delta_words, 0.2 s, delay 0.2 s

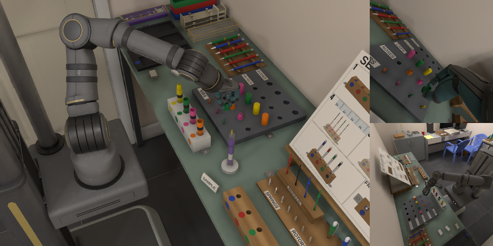R 89 790 824, 1 100 0, 92 0 39, 3, tips 13 28 105, 13 51 106, 6 37 57. Base. Camera 872, -3 72 69, 100 4 0

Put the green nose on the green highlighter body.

R left 100 up 29 away 32 tipaway 0 close 3t501505499i501495498m500500500 B500500500
